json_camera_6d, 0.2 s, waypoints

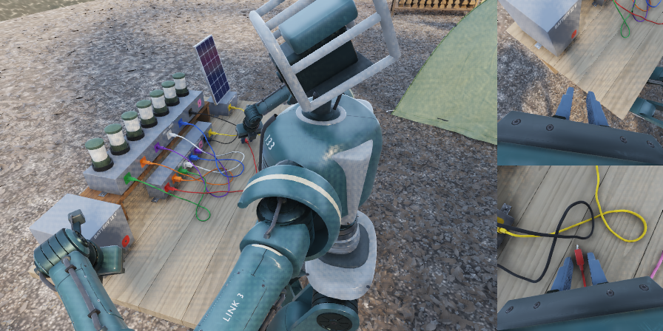R -8 -117 1466, -13 41 90, 94 -24 24, 29. L -301 227 700, -3 42 91, 99 -11 8, 25. Base. Camera 813, -5 -79 -61
{"right": {"position": [-0.008, -0.117, 1.466], "rotation": [-0.317, -0.880, 0.352, 0.939, -0.241, 0.243], "gripper": 0.029}, "left": {"position": [-0.301, 0.227, 0.700], "rotation": [-0.132, -0.900, 0.414, 0.991, -0.108, 0.082], "gripper": 0.025}, "base": [0.000, 0.000, 0.000]}

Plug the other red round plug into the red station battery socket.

{"right": {"position": [-0.007, -0.112, 1.470], "rotation": [-0.318, -0.879, 0.354, 0.939, -0.241, 0.246], "gripper": 0.029}, "left": {"position": [-0.301, 0.227, 0.700], "rotation": [-0.132, -0.900, 0.414, 0.991, -0.108, 0.082], "gripper": 0.025}, "base": [0.000, 0.000, 0.000]}
